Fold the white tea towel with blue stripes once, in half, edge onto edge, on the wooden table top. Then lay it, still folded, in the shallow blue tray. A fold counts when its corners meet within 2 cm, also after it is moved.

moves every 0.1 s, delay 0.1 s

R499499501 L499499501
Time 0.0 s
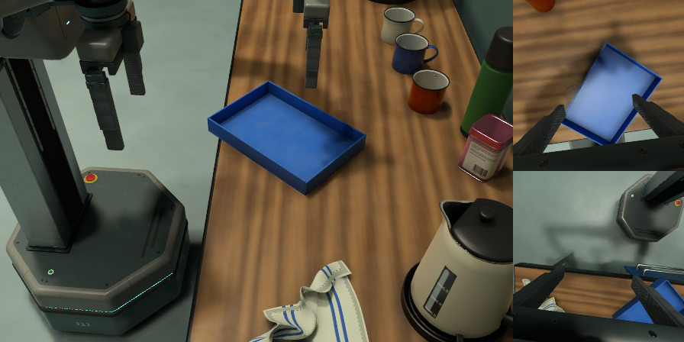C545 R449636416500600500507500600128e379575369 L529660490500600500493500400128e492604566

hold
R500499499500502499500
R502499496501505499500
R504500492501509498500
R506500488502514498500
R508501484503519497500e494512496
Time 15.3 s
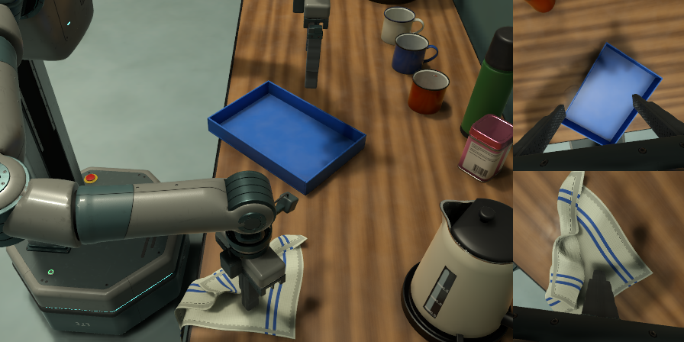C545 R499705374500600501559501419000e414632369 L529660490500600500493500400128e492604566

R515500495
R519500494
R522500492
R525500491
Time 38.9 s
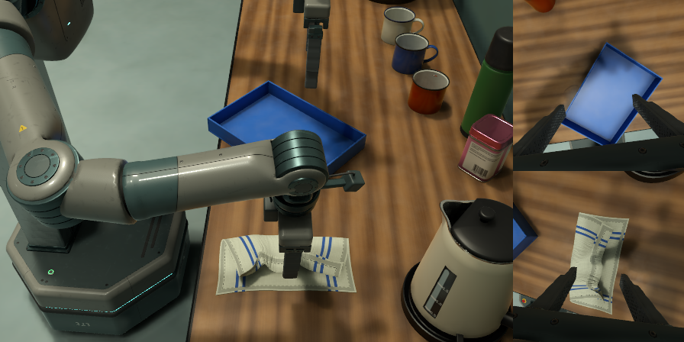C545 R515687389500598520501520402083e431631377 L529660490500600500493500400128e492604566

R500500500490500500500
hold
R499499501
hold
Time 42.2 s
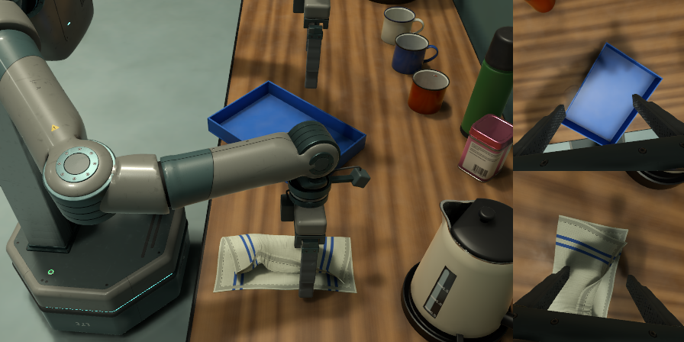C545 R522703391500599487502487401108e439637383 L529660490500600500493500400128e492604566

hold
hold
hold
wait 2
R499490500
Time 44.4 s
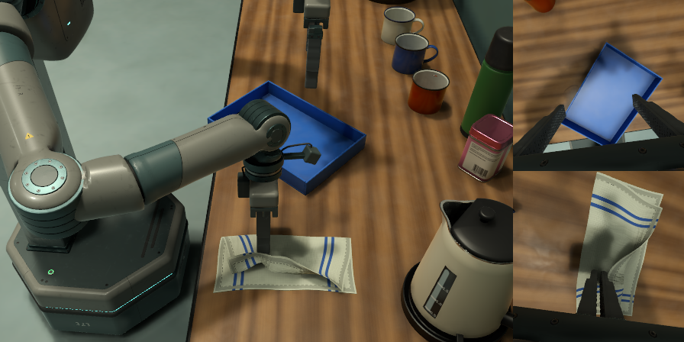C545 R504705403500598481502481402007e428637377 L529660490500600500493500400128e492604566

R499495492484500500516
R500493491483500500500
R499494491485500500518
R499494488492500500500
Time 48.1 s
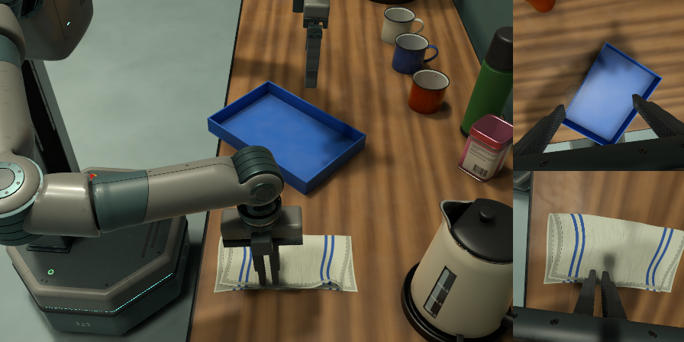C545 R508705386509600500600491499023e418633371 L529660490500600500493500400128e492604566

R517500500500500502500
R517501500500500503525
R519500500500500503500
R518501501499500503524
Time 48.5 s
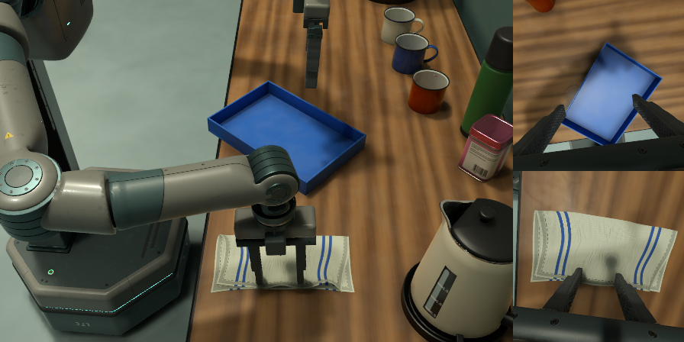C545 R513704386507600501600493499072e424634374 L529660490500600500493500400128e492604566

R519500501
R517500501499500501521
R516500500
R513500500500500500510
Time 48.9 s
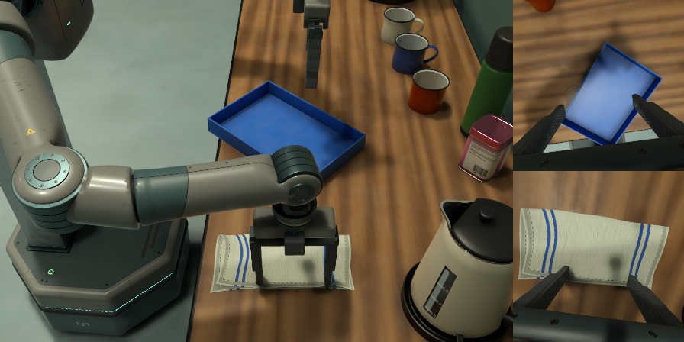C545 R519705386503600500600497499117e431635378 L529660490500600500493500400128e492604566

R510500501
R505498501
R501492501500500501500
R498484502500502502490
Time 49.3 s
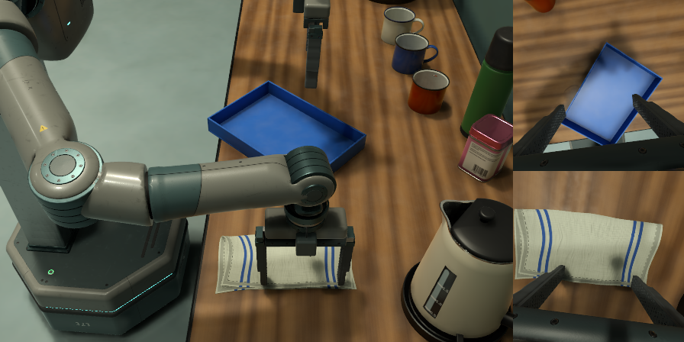C545 R522705386502600500600498499127e435635381 L529660490500600500493500400128e492604566

R491470505500508502490
R483461509500515502465
R477461511500521501500e486484489
R475470511500526500500
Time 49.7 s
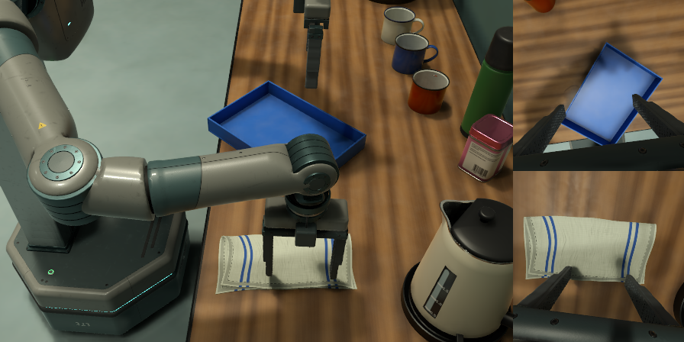C545 R521700387501600500600499495102e435633380 L530660490500600500493500400128e492604566

R481481509500539500500
R489491506500554500500
R495496503500565501500
R498498502500570500500
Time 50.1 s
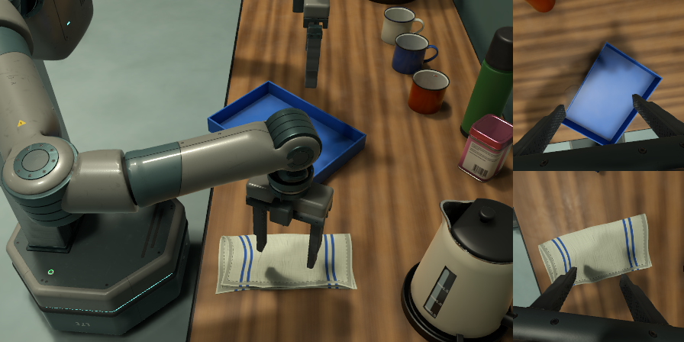C545 R514690390501600500589499455082e430629376 L529660490500600500493500400128e492604566

R499498501501567500500
R499498501501562500500
R499499501501550500500
R499499502502537500500
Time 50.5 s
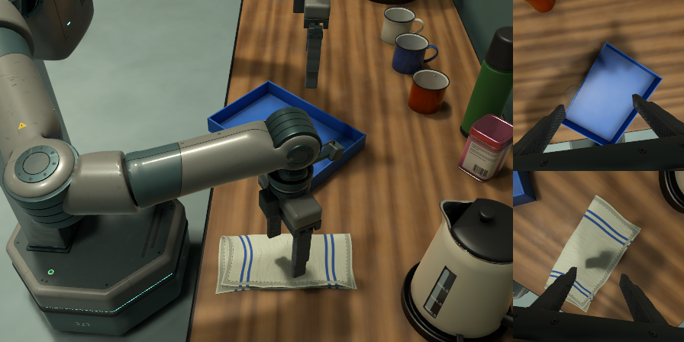C545 R514690390500600500543500410082e430631376 L530660490500600500493500400128e492604566

R499499502502522500500
hold
hold
hold
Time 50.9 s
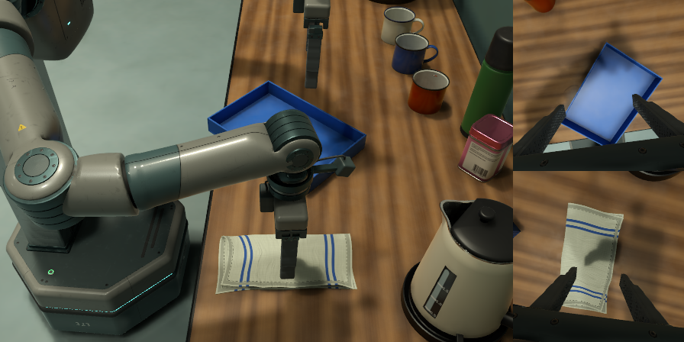C545 R514690390500600502503502400082e430631377 L529660490500600500493500400128e492604566

hold
R488499502498500500500
R477499504496500500500
R462501506494499500500
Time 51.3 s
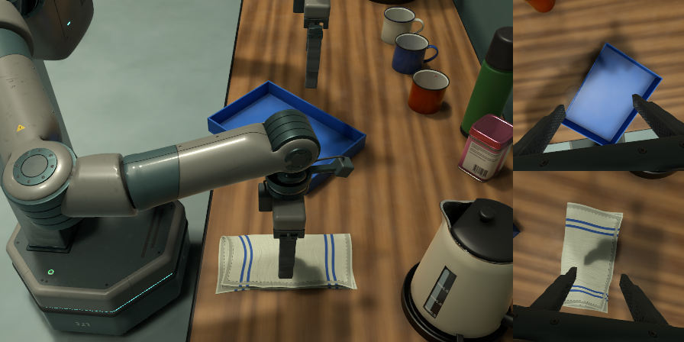C545 R513690390500600502502502400082e429631376 L530660490500600500493500400128e492604566

R453503507492499500500
R448510507490499500500
R449517507489499500500
R460526506492499500500
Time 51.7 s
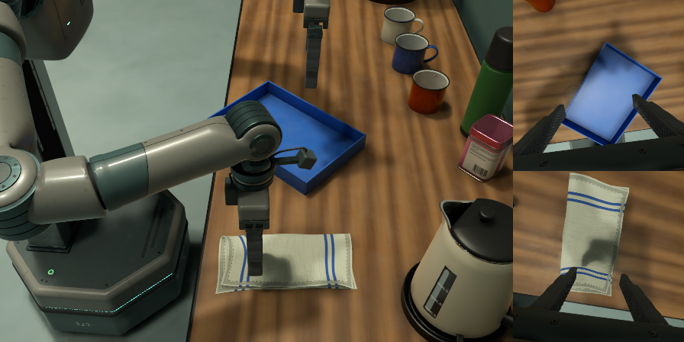C545 R498692392501600492503492400082e419630371 L529660490500600500493500400128e492604566

R473531505
R485528503
R492521502
hold
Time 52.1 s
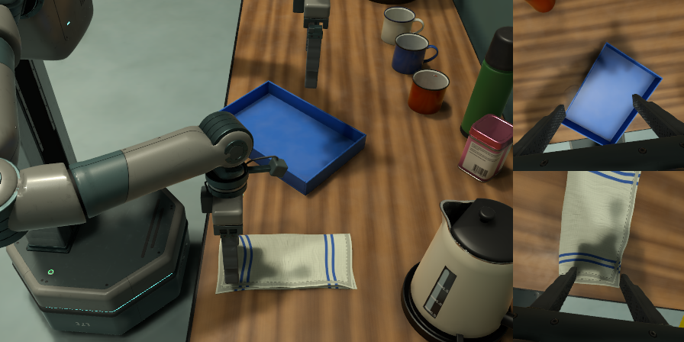C545 R490702393501599487504487401082e411632369 L529660490500600500493500400128e492604566

hold
R500493501499500500500
R503486501500500500500
R512478500502500500500
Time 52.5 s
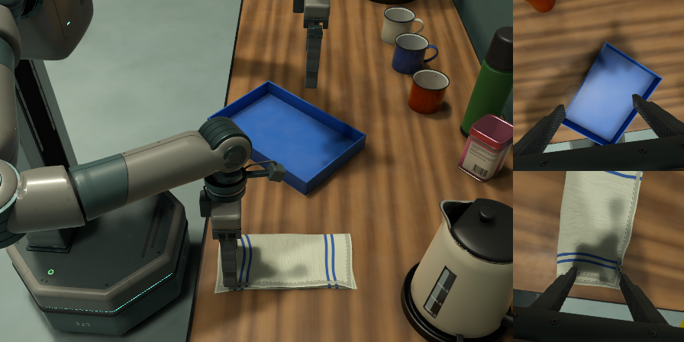C545 R489703393501599487504487401082e410632368 L529660490500600500493500400128e492604566

R522475499504500500500
R533480498507500501500e527498509
R542486497509500500500
R543493497509500500500
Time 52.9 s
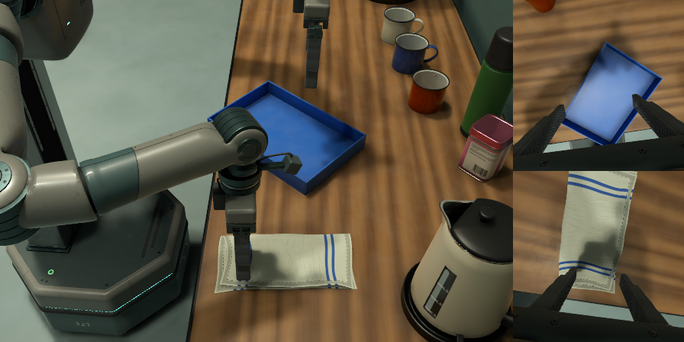C545 R495697392500600490504490401082e415631370 L529660490500600500493500400128e492604566

R541496496507500500500
R536497497506500500500
R531498497504500500500
R521498499503500499500
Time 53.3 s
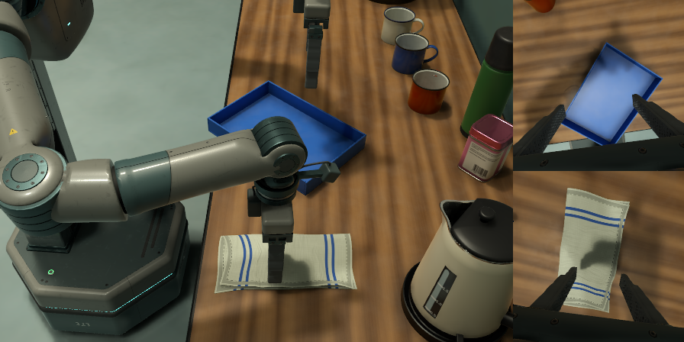C545 R510695391499600501504501400082e425632374 L530660490500600500493500400128e492604566

hold
R504498500
hold
hold
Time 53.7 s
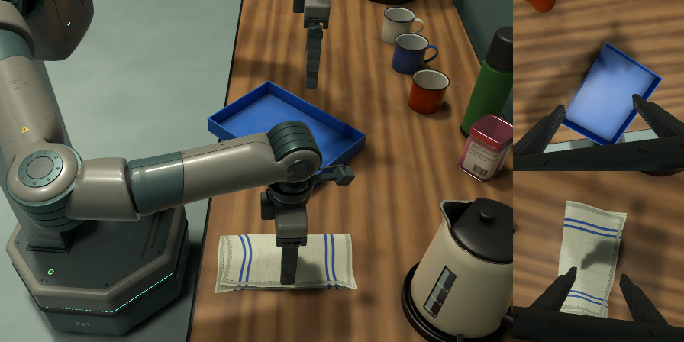C545 R514695391500600503504503400082e430633377 L529660490500600500493500400128e492604566

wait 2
R499517501
R498532501
R498535501
R498525501
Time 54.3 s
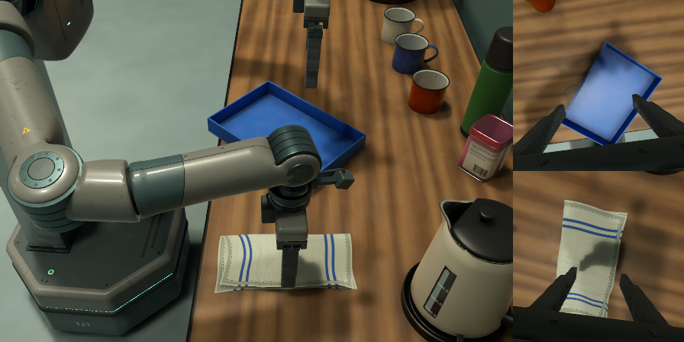C545 R514699391500600503504503400082e430634377 L529660490500600500493500400128e492604566

hold
hold
hold
R499500501
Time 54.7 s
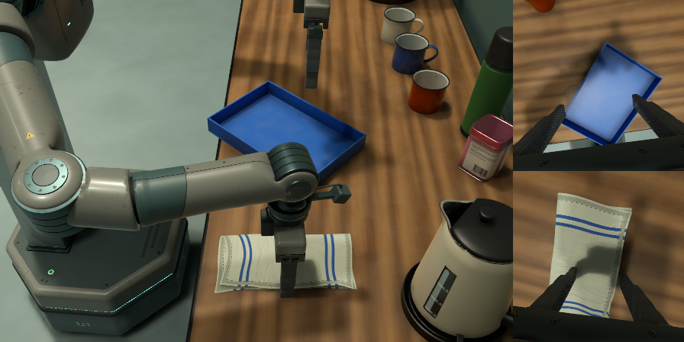C545 R514706391500600503504503400082e429637378 L529660490500600500493500400128e492604566

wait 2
R499500504500500500496
R499501507500500500482
R499501511
R499501512500500500490
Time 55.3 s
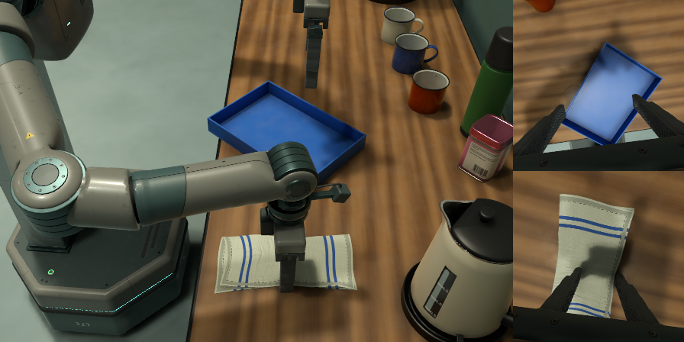C545 R514706391500600503504503400064e429637378 L529660490500600500493500400128e492604566

R499501512501500500490
R498501511501500500490
R498501509501500500490
R498501505500500501495
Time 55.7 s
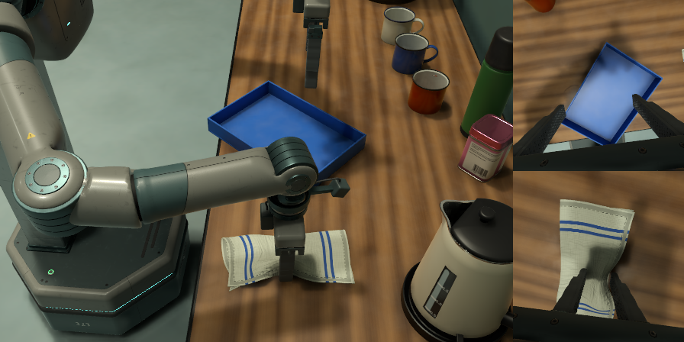C545 R514706395500600504504504400045e430637378 L529660490500600500493500400128e492604566

hold
hold
hold
R499501505501500500496
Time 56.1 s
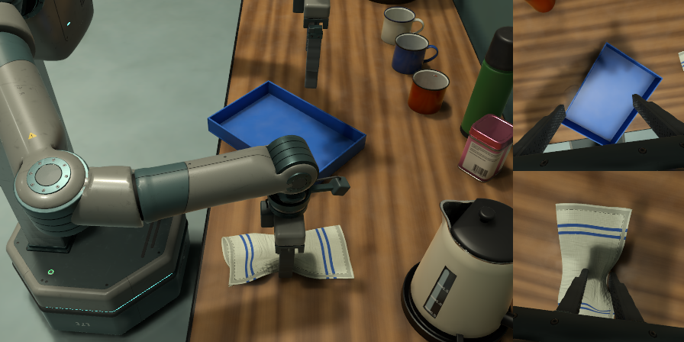C545 R514706396500600504504504400040e430637378 L529660490500600500493500400128e492604566

R499501508501500500490
R498501511501500500490
R498501512501500500490
R498501512500500500490
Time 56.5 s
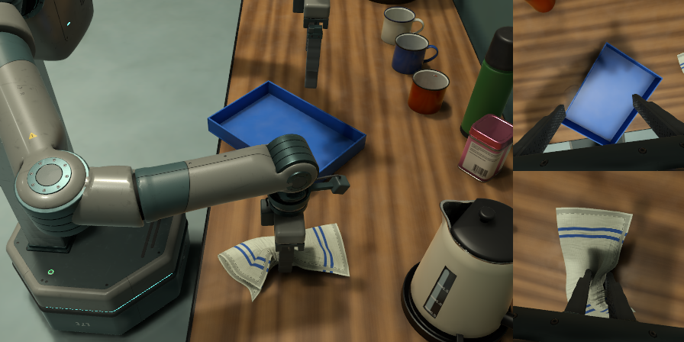C545 R514706397500600505504505400026e430638378 L529660490500600500493500400128e492604566

R498501511500500500490
R499501509
R499502506500500500496
hold
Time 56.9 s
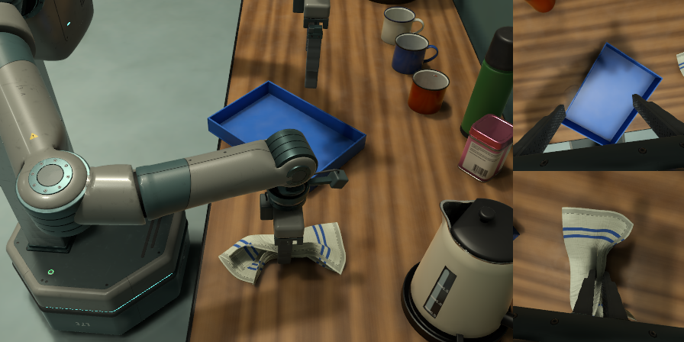C545 R514706400500600505504505400013e431638378 L529660490500600500493500400128e492604566

R498502502500500500495
R498501502500500500495
hold
hold
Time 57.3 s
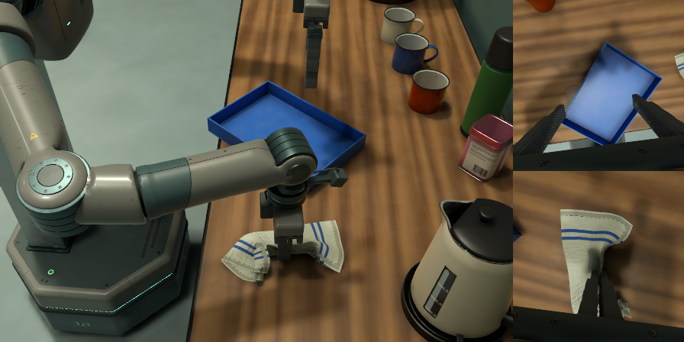C545 R514705401500600505504505400004e431638378 L529660490500600500493500400128e492604566

R499501501
R499501501500500500490
hold
hold
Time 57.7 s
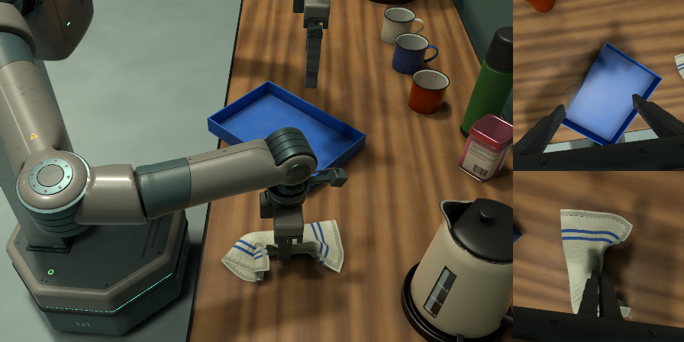C545 R514705401500600505504505400004e431638378 L529660490500600500493500400128e492604566

hold
R499497501499500500500
R499492500498500500500
R499483500496499500500
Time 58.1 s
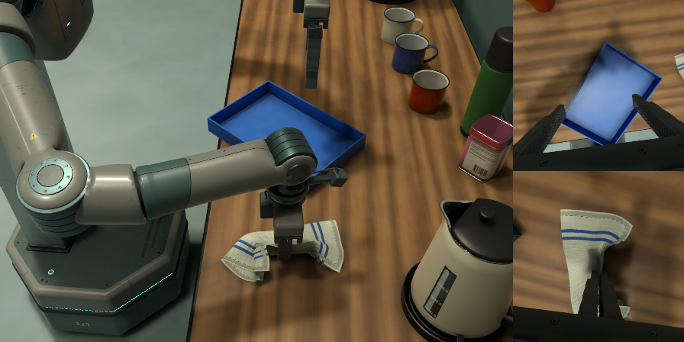C545 R514705401500600505504505400004e431638378 L529660490500600500493500400128e492604566

R499475499495500500500
R498478500
R499486500497500500500
hold
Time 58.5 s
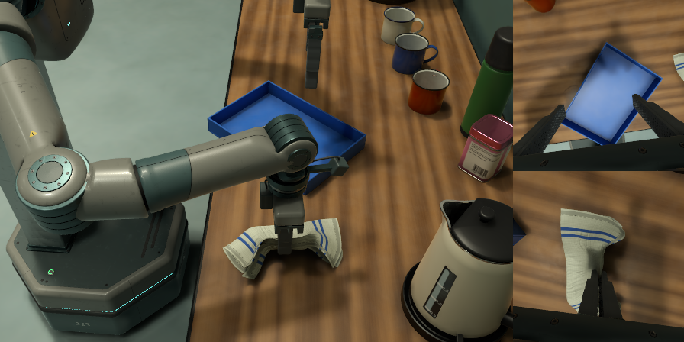C545 R514700401500600501504501400004e431636378 L529660490500600500493500400128e492604566

hold
R499498501
hold
hold
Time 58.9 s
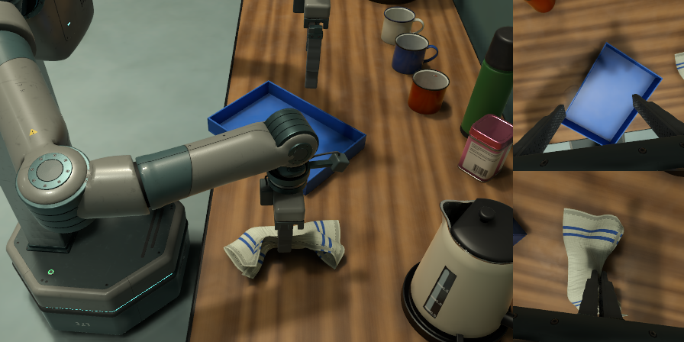C545 R514699400500600500504500400004e431635378 L530660490500600500493500400128e492604566

hold
hold
hold
hold
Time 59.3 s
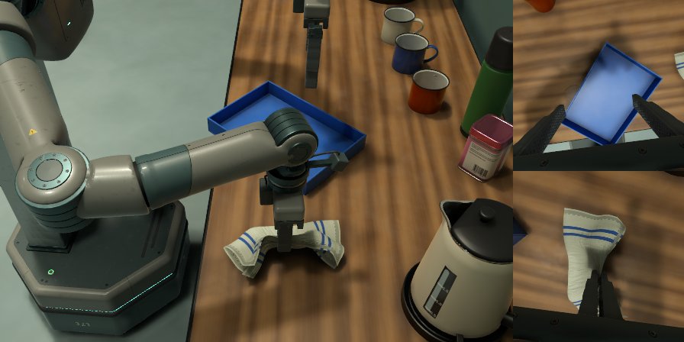C545 R514699400500600500504500400004e431635378 L529660490500600500493500400128e492604566

R499485501 L500499519
R499471502500501500500 L502499537
R500452505 L503499553
R500441510500502500500 L504499559
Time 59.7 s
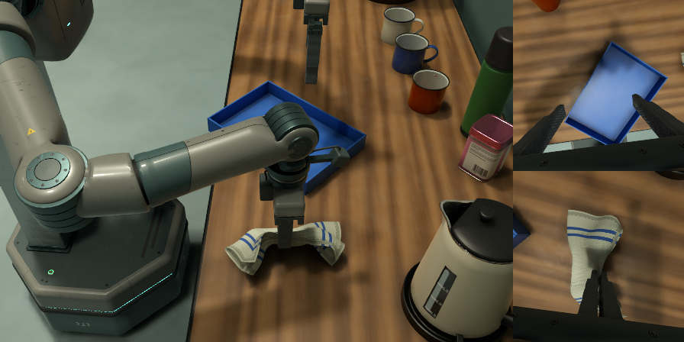C545 R514696400500600500504500400004e432634378 L530660494500600500493500400128e493604571

R501437518502506499500 L503499559e504501553
R502440528503509499500 L503499558
R503450542504512499500e517479508 L503499557
R504460555505514499500e521480511 L504499558
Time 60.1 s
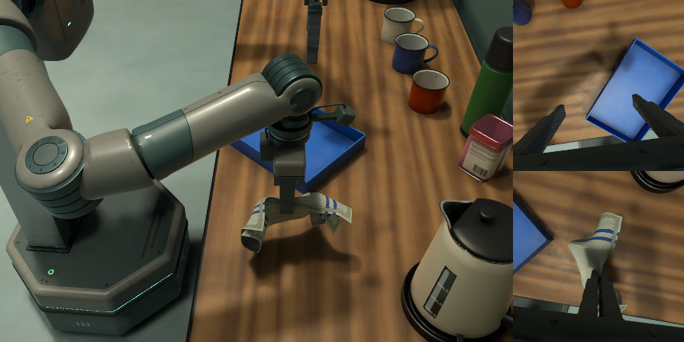C545 R514675406501600502497502400004e434628379 L531660515500600500493500400128e494605589

R505470564505515499500e522484513 L504499559
R505478568505515498500 L504499559
R506486570506516498500 L503499558
R506493571506517498500 L503499557
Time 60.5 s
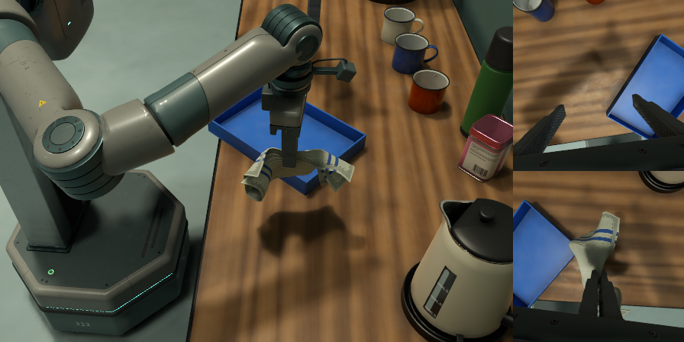C545 R516666426504600507481507402004e441622382 L533660533500600500493500400128e493605606

R507497572507518498500 L503499549
R507500573507518497500 L502499539
R507501573507519497500 L501499525
R506503572507519497500
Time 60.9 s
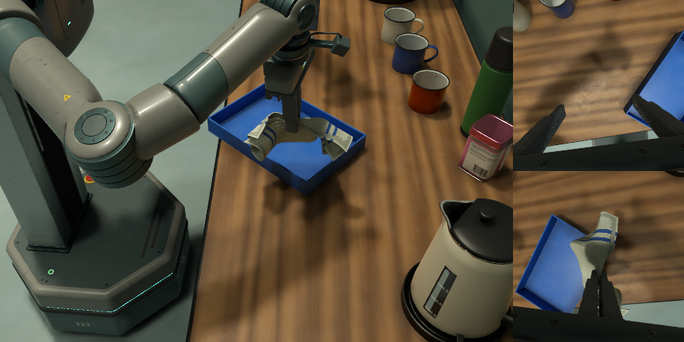C545 R518665446507599512465514407004e449624389 L534660547500600500493500400128e490607619

R506504572507519498500
R506505571507519498500
R506506566506517498500
R506508560505515498500
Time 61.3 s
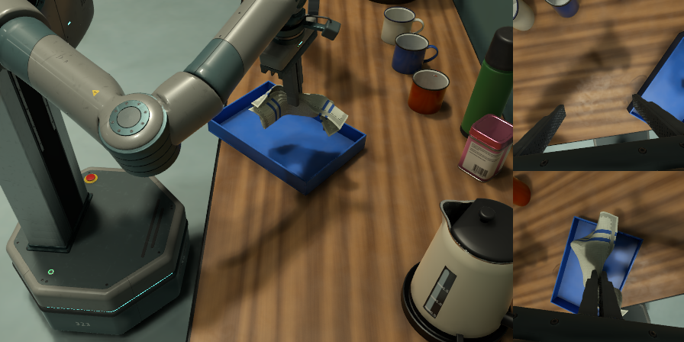C545 R521667471514598517445522419004e458627398 L534660550500600500493500400128e489607621

R505513552504512498500
R504517545504510498500
R502514531
R500508517
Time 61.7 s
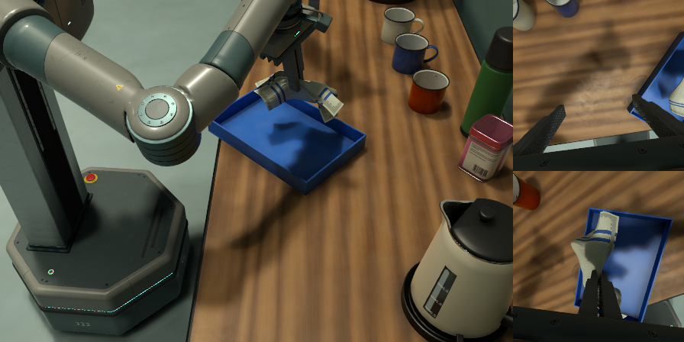C545 R522670487517597519436526428004e465631407 L534660550500600500493500400128e489607621

hold
hold
hold
R499499500500501500500
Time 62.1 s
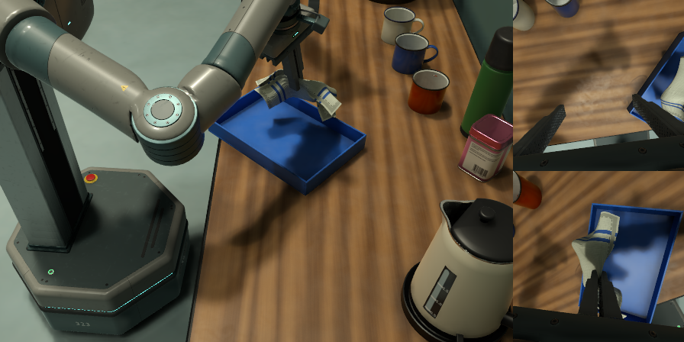C545 R522673491519596520434527430004e466633409 L534660550500600500493500400128e489607621

hold
hold
hold
hold
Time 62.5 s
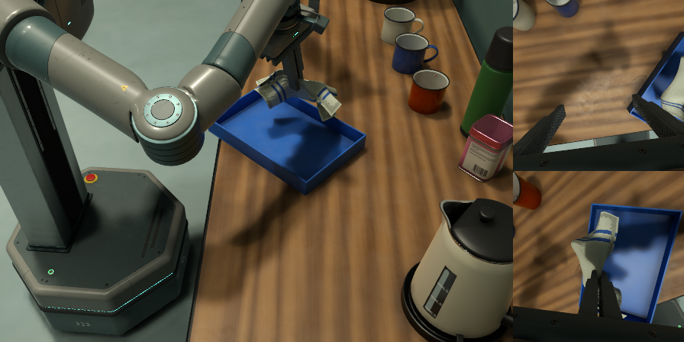C545 R523673491519596520434527430004e466633409 L534660550500600500493500400128e489607621

hold
R499499499 L498499501
hold
hold
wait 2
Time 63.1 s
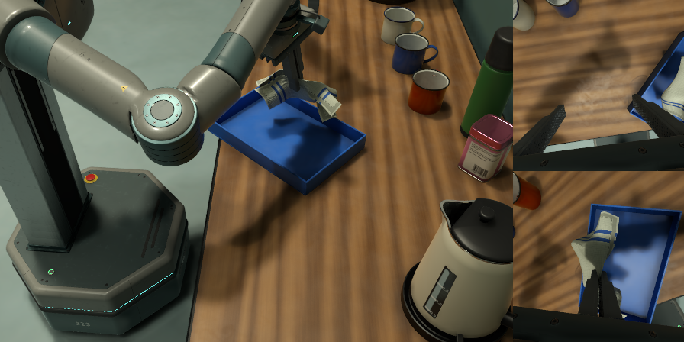C545 R523673490519596520434527430004e466633409 L534660550500600500493500400128e489607622

R499502501501500499500
R501512503504500496500
R503523504508500492500
R502534503509500492500
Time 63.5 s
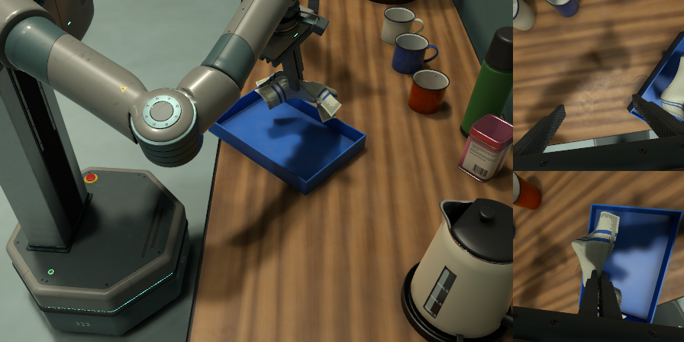C545 R523674491520596521434529430004e465634409 L534660551500600500493500400128e489607622

R500538500507500493500
R496539497503500497500
R493538494498500502500e492515497
R490536492493500507500
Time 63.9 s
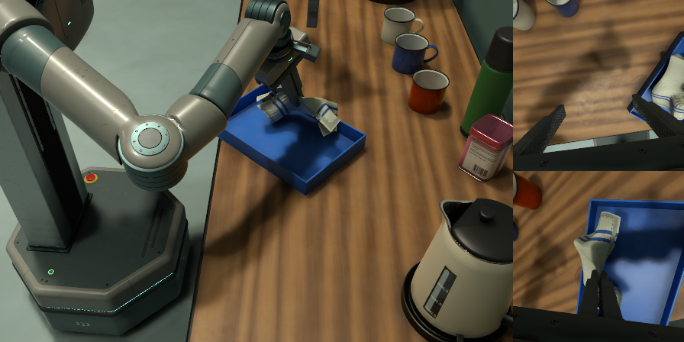C545 R523685491527592528437539433004e459644404 L534660550500600500493500400128e489607622

R489534490488500511500
R488530490485500514500
R489525490484500515500
R490520491485500514500
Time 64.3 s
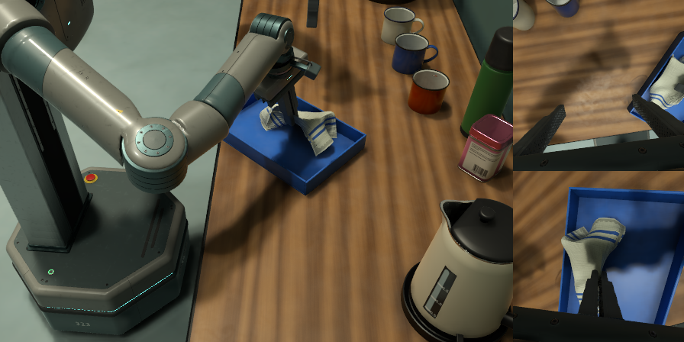C545 R520697488517597519434526430004e460645407 L534660550500600500493500400128e489607622

R491515493487500512500
R494510495490500509500
R496507497492500507500 L498498500
hold
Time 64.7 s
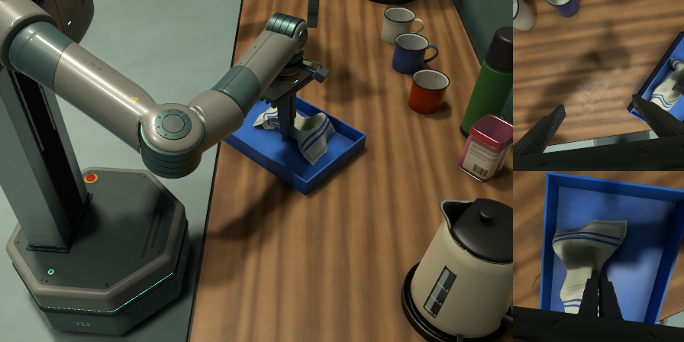C545 R518703486503600504432506427004e466644414 L534660551500600500493500400128e489607622

hold
L499499500
hold
hold
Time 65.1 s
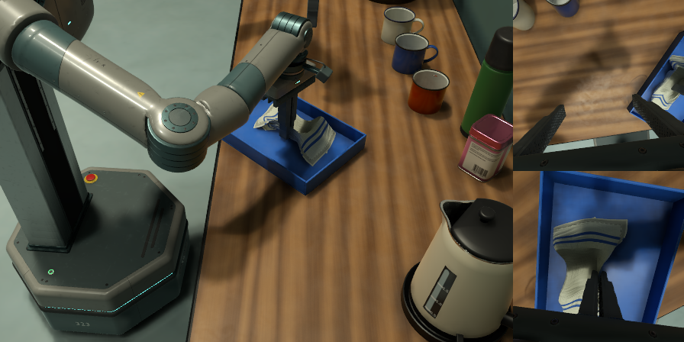C545 R517704485500600500432500427004e467644417 L534660550500600500493500400128e489607622

R497494498498500502500
R495487496495500504500
R492481493492500508500e514478513
R490477491489500510500e518467516
R488476489487500512500e519461518
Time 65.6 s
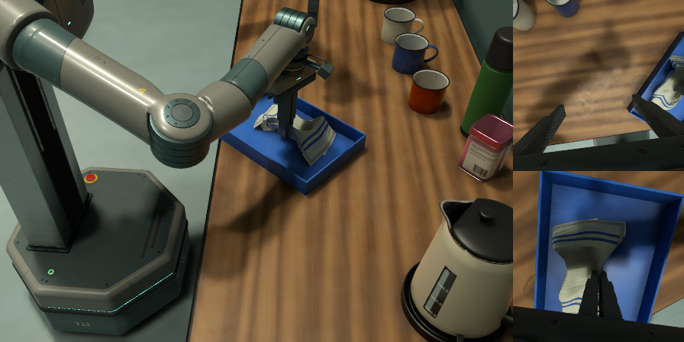C545 R516701484496600496432495427004e469641418 L534660550500600500493500400128e489607622

R487476488487500512500e518461519
R488480488488501512500e516468520
R490484491489501510500e513475519
R493490494493500507500e509484514
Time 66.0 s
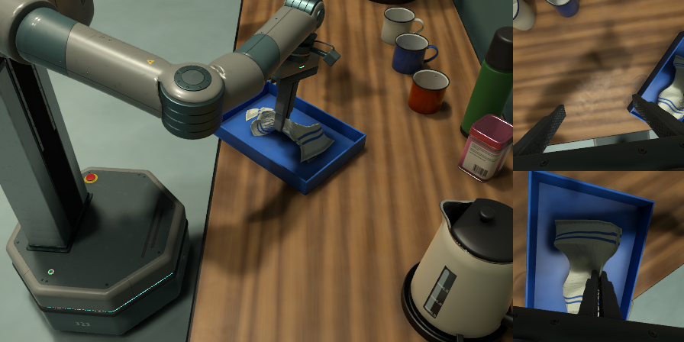C545 R513694480484597483434476429004e474629423 L534660550500600500493500400128e489607622

R496494497496500504500e505493509
hold
hold
hold
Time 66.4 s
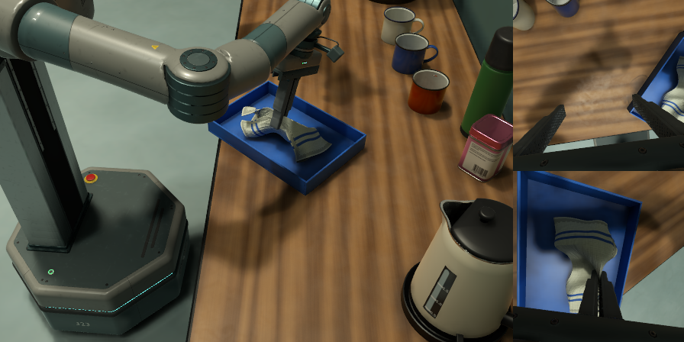C545 R512692479477595477435468431004e476625426 L534660550500600500493500400128e489607622

hold
hold
hold
hold
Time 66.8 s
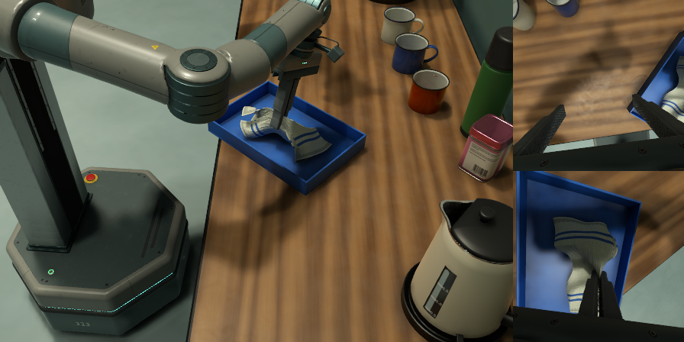C545 R511692479477595477435467431004e476625426 L534660550500600500493500400128e489607622

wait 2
R501503503
R504508506e504497509
R507514509502500498500e504495508
R510516511504500495500
R510517511507500492500
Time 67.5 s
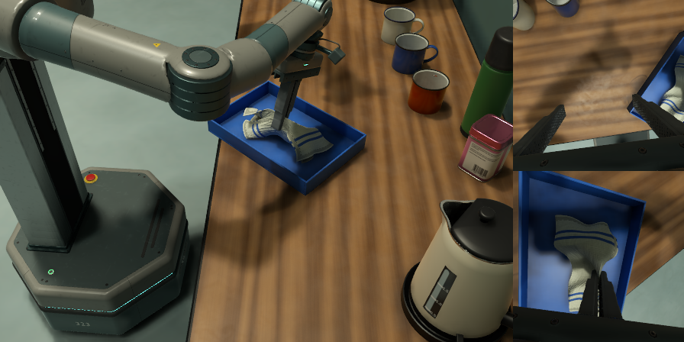C545 R513694480477595477435468431004e477624428 L534660550500600500493500400128e489607622

R509518510509500490500
R507517508511500489500
R506515507513500488500
R504511505513500488500
